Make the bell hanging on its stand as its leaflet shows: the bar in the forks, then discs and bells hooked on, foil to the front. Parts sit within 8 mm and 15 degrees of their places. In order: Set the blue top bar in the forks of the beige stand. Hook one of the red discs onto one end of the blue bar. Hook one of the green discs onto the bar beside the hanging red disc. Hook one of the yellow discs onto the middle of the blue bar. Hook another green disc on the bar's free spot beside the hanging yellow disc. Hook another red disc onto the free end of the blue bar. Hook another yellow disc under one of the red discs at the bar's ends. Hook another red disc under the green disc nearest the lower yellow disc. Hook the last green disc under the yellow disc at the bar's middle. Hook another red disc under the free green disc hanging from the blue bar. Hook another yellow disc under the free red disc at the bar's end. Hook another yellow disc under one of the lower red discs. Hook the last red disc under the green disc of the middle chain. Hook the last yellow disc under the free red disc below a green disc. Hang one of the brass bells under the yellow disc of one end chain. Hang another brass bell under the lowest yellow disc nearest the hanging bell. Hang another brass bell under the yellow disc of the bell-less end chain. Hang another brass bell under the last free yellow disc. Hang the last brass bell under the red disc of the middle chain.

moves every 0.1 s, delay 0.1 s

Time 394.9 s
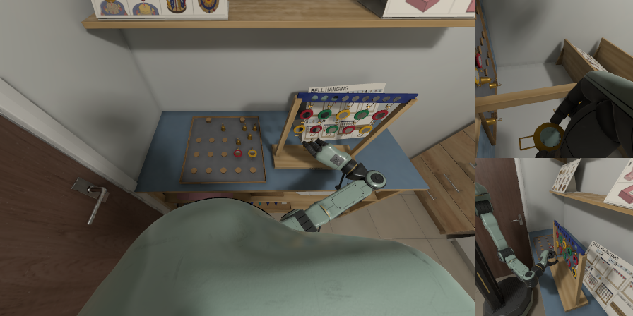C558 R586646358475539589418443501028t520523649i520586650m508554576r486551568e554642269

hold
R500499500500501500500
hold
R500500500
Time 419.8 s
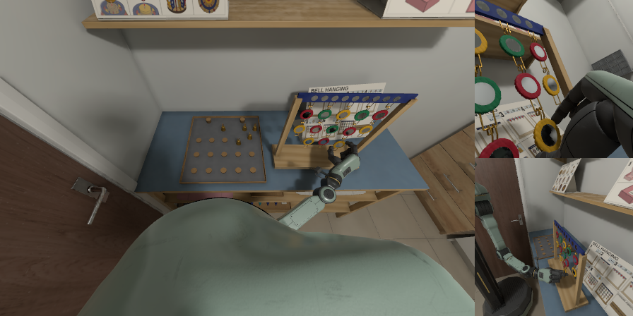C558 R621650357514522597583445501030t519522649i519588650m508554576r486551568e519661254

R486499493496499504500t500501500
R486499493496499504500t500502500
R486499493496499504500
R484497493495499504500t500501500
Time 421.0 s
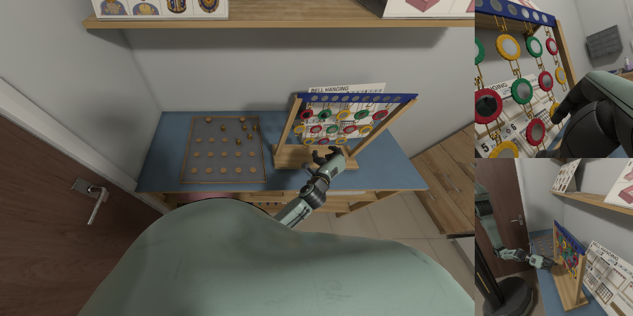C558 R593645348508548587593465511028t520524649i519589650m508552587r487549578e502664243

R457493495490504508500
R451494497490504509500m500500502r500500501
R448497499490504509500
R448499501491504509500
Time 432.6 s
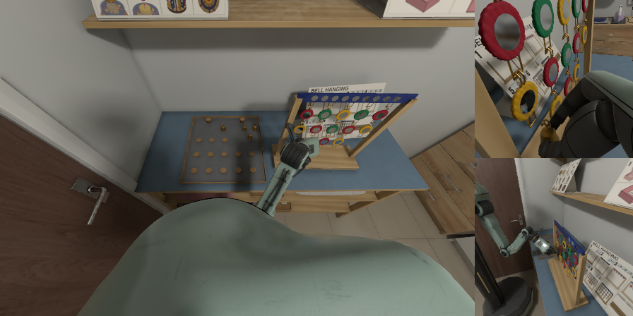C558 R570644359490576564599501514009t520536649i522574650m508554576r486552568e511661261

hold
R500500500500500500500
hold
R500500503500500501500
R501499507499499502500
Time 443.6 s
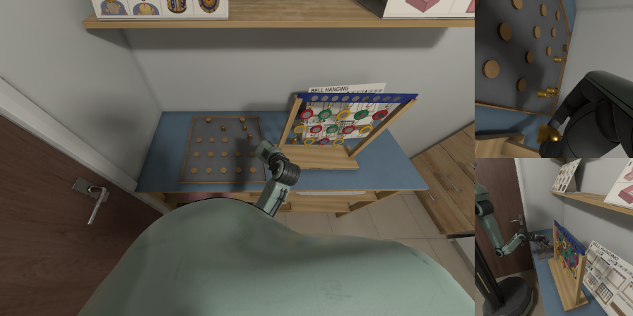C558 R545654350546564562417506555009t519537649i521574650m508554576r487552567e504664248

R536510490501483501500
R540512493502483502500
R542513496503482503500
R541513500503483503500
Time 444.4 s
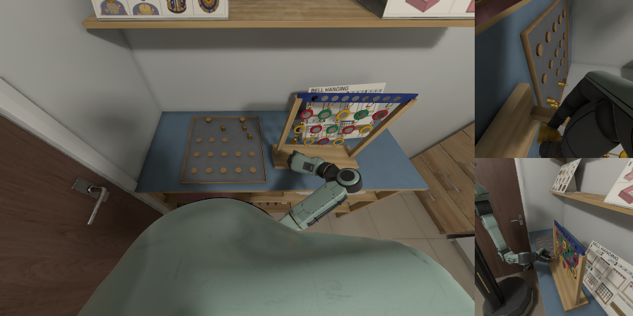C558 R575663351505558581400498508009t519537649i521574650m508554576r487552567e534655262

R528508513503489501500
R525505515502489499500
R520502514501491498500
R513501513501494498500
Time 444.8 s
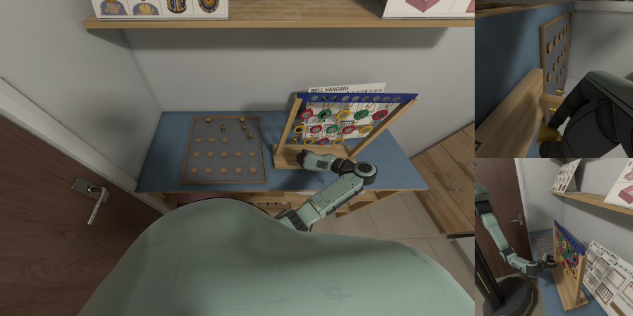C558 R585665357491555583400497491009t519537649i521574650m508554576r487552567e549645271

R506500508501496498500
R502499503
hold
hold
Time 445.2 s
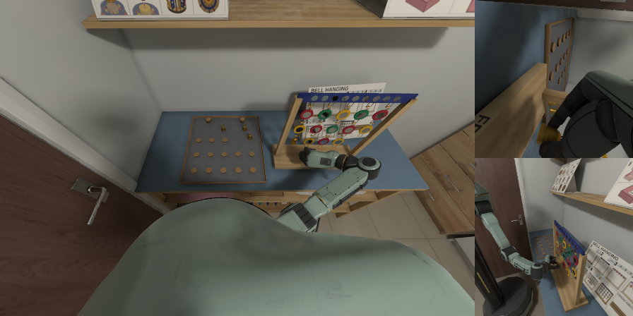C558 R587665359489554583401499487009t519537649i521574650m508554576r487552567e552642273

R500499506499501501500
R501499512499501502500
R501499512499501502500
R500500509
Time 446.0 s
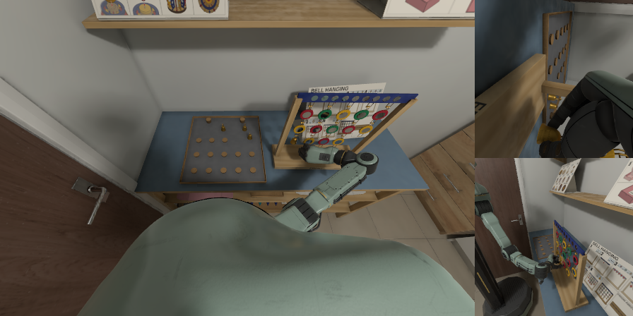C558 R587666365488555583401497488009t519537649i521574650m508554576r487552567e553639276

R500506500
R500505500
hold
hold
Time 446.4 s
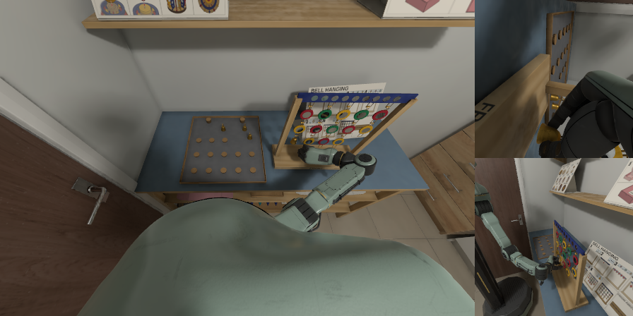C558 R588668365488555583401497488009t520537649i521574650m508554576r487552567e553639276

hold
Rt501506499i501494498
R499500499t501500500i500499500
Rt500499500i500501500
hold
Rt500499500i500501500
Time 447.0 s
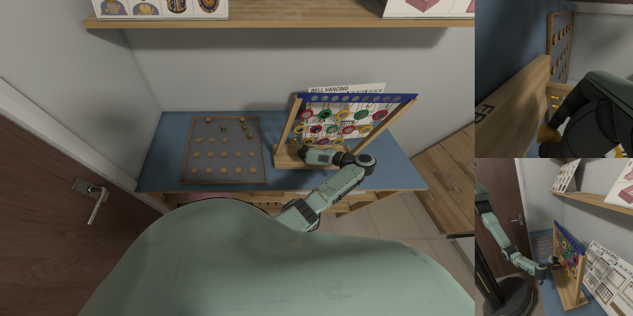C558 R587668364488555583401497488011t519535649i521576651m508554576r487552567e553640276

Ri500501500
Rt500495500i499505500m500500501r500500501
Rt500492499i499509499m500501504r500498505
Rt500490500i499511499m500499508r500499506
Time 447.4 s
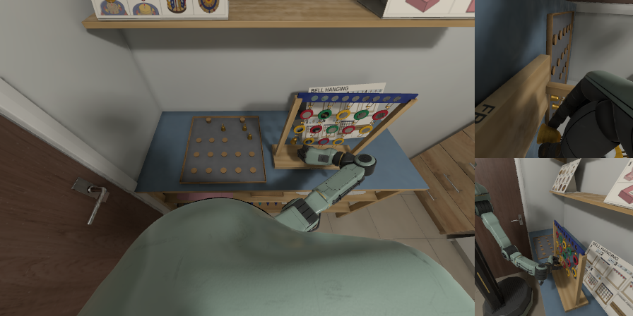C558 R587668364488555583401497488015t519532649i520579651m508554576r487552568e553640276

Rt500492500m500496507r500499506
Rt500496500m500498507r500499506
Rm500500506r500498505
Rr500498505
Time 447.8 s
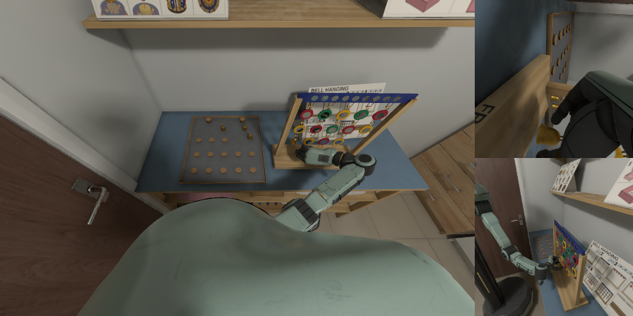C558 R587668364488555583401497488027t519523649i520588650m508551585r487550576e553640276

hold
Rm499500501
hold
R501500494m500500501
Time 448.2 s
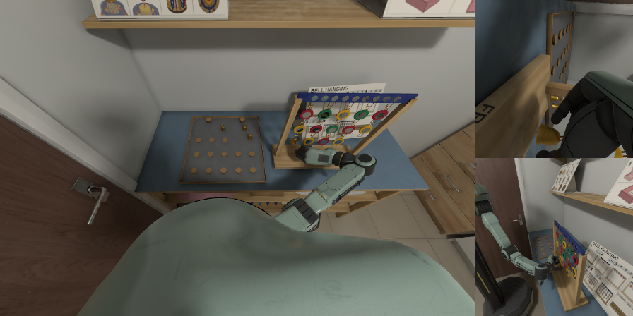C558 R587668364488555583401497488028t519523648i520588650m508552589r487548580e553640276

R502500485
R498499480499503503500
R491497479496508506500
R480496480493511508500
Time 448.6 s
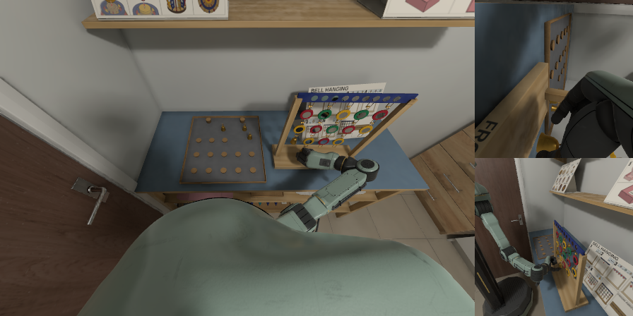C558 R586667357491557582400492494028t519523648i520588650m508552589r487548580e549644271

R471494482492513509500
R464492484491513510500
R459490487491513510500
R458490491491514510500
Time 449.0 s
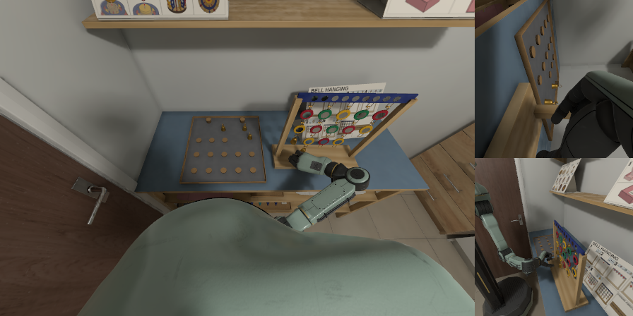C558 R569664349500568573404478520028t519523648i520588650m508552589r487548580e534655262

R457491495491514510500
R458491499492514509500
R462492503492514509500
R466493506492514510500
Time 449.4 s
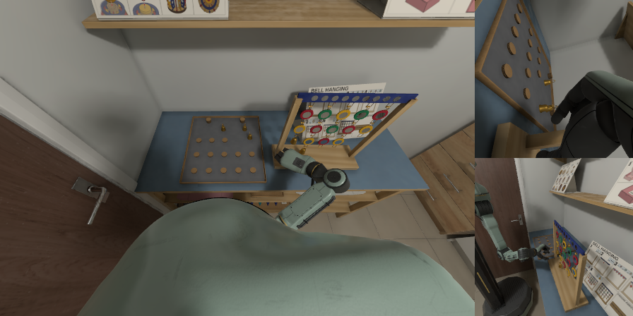C558 R554661348505577563414471541028t519523648i520588650m508552589r487548580e519661256

R469495509493513511500
R472496512493513511500
R475496514492513510500
R476496516492513510500
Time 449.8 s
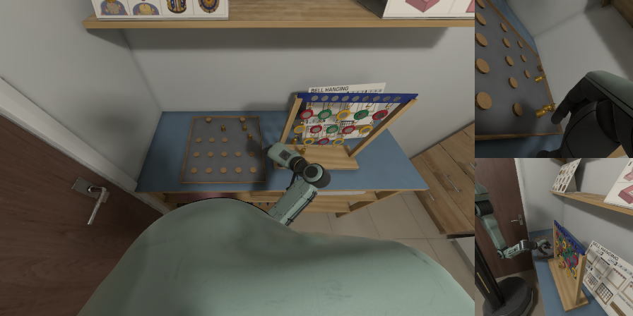C558 R541659352504585552430466562028t519523648i520588650m508552589r487548580e512662254

R478496519493514511500
R479495521493514511500
R480495523492514510500
R481494525492514509500
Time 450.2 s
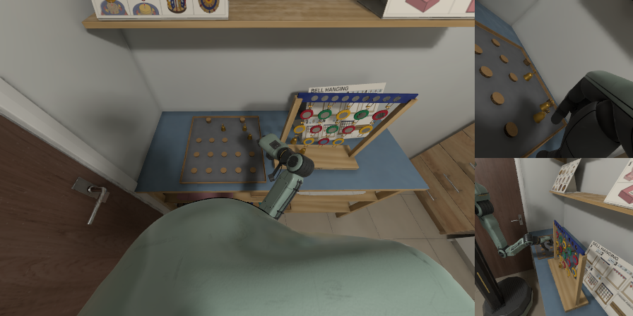C558 R532658361500592540451465580028t519523648i520588650m508552589r487548580e510662257

R481494527493514509500
R482494529493514509500
R485493530492514509500
R488494532492515509500
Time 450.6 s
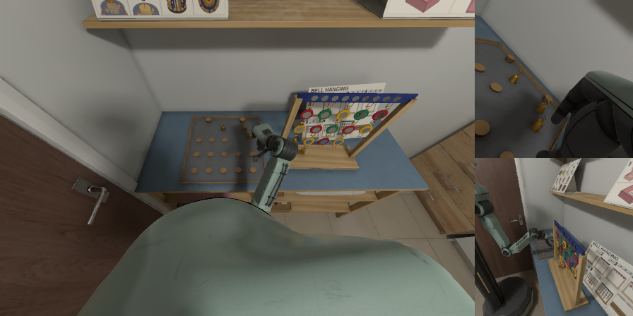C558 R524655373494596528474471592028t519523648i520588650m508552589r487548580e510660267

R490497532493515509500
R493500532492515508500
R497503531492514508500
R501507530492514509500
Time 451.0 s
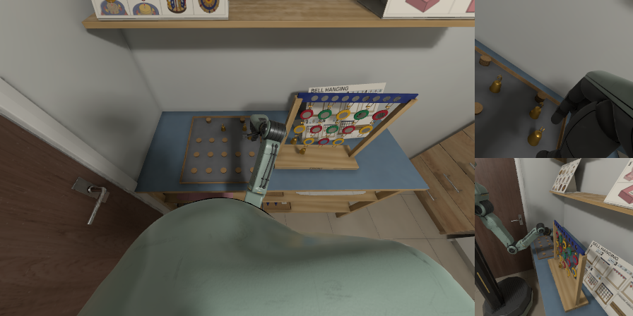C558 R520655386486597518499482598028t519523648i520588650m508552589r487548580e511655280

R505512529492514509500
R508516525492512508500
R509518519493510508500
R508518514495508506500
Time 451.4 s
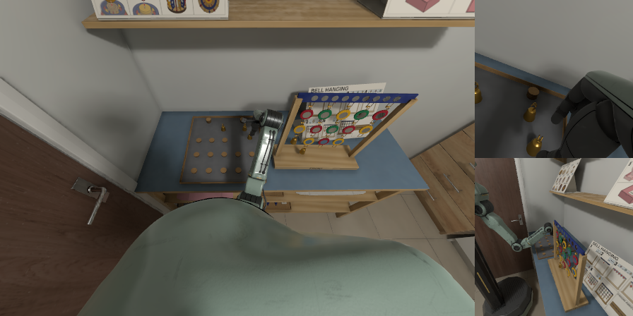C558 R522662397475596509519496598028t519523648i520588650m508552589r487548580e513650289

R507516509497506504500
R505511505498504503500
hold
R501501500
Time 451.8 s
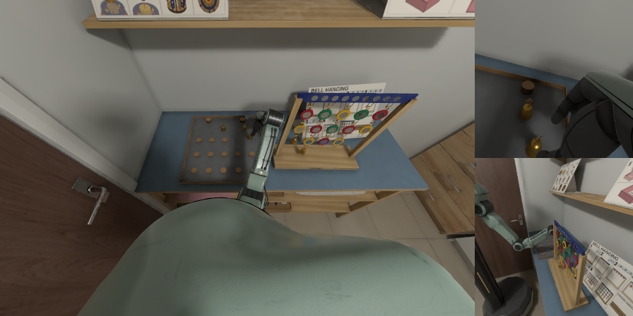C558 R524666400471595507525501597028t519523648i520588650m508552589r487548580e514649291

hold
hold
R497513500t500503500i500497500
R494526501500499499500t500505500i500496500
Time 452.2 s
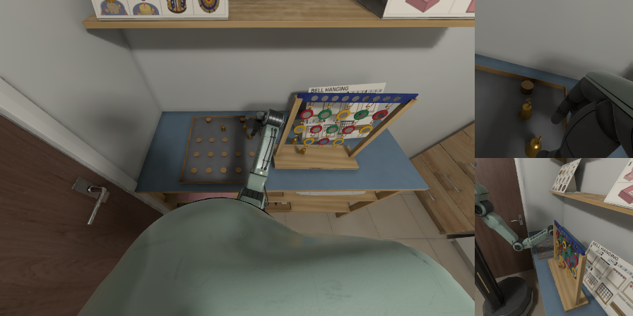C558 R523669400471596507525500597028t519524648i520588650m508552589r487548580e513650290

R493529502i500496500
R494524502501500500500t500504500i500496500
R496517500t500503500i500496500
R498509500t500503500i500496500
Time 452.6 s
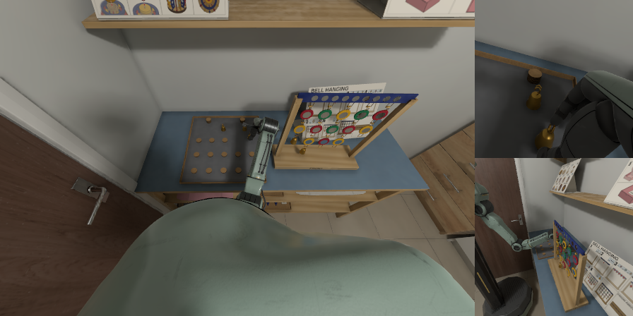C558 R521679400472596507525500597020t519529648i520583650m508552589r487548580e511652287

R499504500t500503500i500496500
Rt500504500i500496500
R500500500i501496500
Rt500504500i501496500
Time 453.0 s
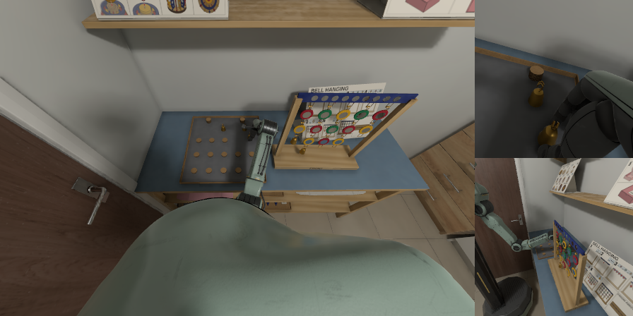C558 R521681400472596508525500597013t520533648i521578650m508552590r487548580e511652286

Rt500504500i501496500
Rt500504500i500496500
R499498499t500499500i500498500
R496491497t500503499i500497499m500500499
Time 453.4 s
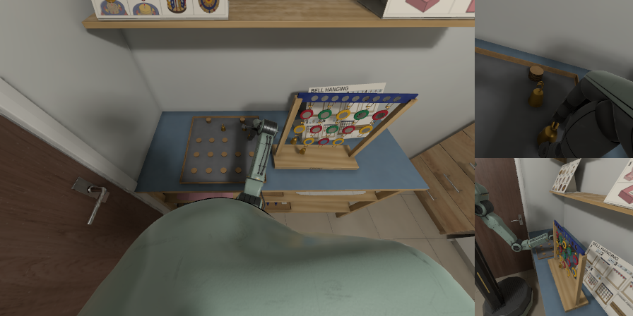C558 R521680400472596508525500597010t520535649i521576650m508552590r487548580e511652286

R491484494500502500500t501507498i501493498m500500496r500500497
R480480486500504500500t501512497i501490497r500500496
R468479480500507500500m500500496
R459479482500510500500i502490497m500500496r500500496
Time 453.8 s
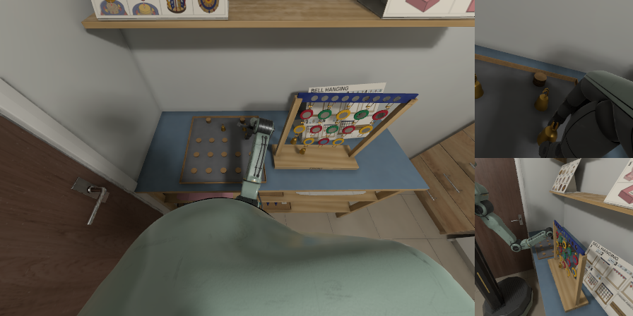C558 R512672395472596510531499595008t520537648i521574650m508553586r487548576e506655282

R453482487499513500500m500500496
R450491487499514500500m500500496r500500497
R449500485499514500500i501490497m500500496r500501497
R451510485499514501500
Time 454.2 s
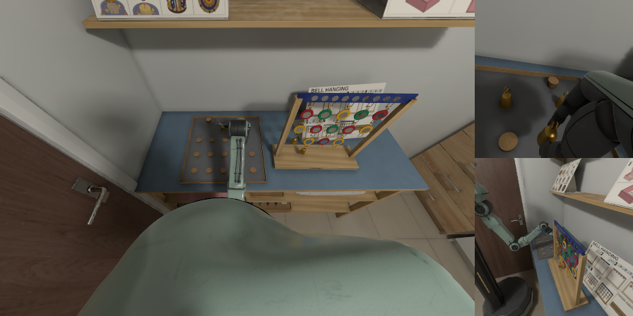C558 R491668388475596515550499586008t520536648i522574650m508553581r487549572e496657277

R457517489499513501500t501511497m500500497r500501497
R467522491498510500500m500500497r500501497
R478522492498506500500
R489519494499503501500m500501498r500501498
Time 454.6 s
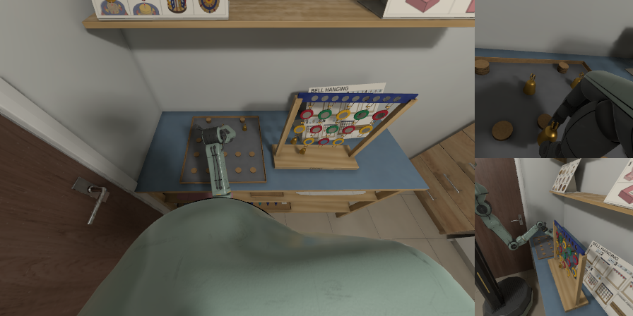C558 R476678384477596517564501577008t520537648i521574650m509553577r487550568e490659272

R497514497
R500507499
hold
hold
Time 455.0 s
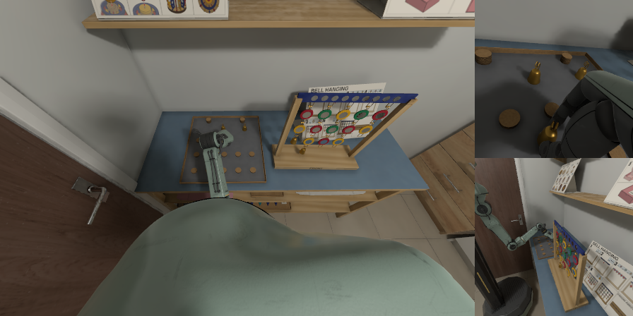C558 R476680383477596517564502577009t520537648i521574650m508554576r487551568e490660270

R500500500t501508498i501492498r500501500
Rt500503499i500497499
Rt500499500i500501500r500499500
Rr500499500
Rt500499500i500501500
Rt500499500i500501500
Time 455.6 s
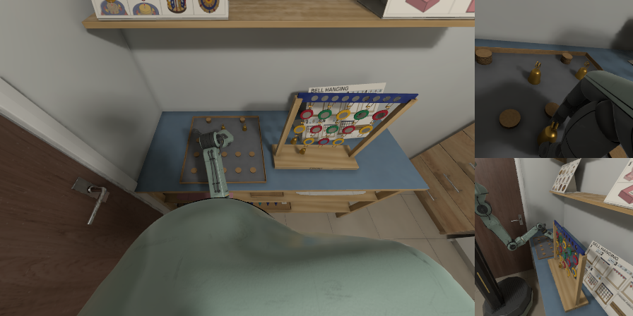C558 R476680383477596517564502577011t519535648i521576650m508554576r487550568e490660270

Rt500497500i499503500
Rt500493500i499507500m500499503r500499503
Rt500490500i499510500m500500505r500499506
Ri499509500m500499509r500498509
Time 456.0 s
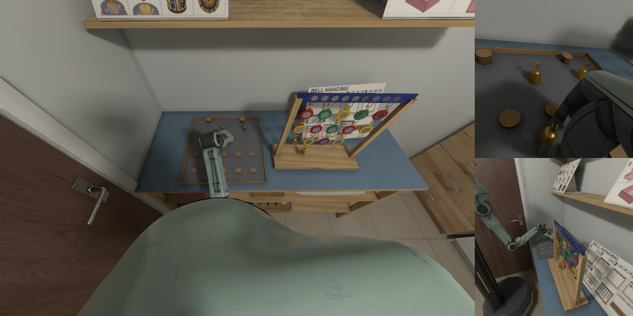C558 R476680383477596517564502577018t519530648i520581650m508553577r487550569e490660270

Rm499499509r500499507
Rm499500507r500499506
Ri500501500m500499504r500500503
Rm500500503r500500502
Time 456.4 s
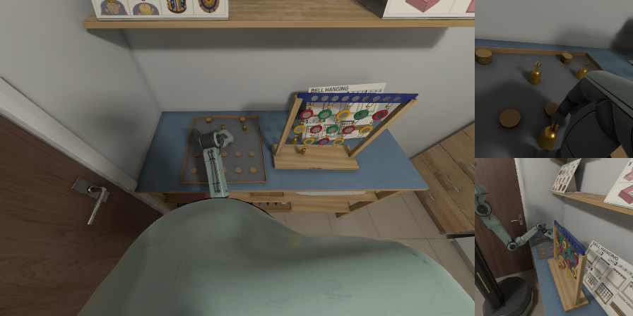C558 R476680383477596517564502577027t519524648i519589650m508552587r487548578e490660270

hold
R501499500
R501497500
R502490499
R506484496500499500500
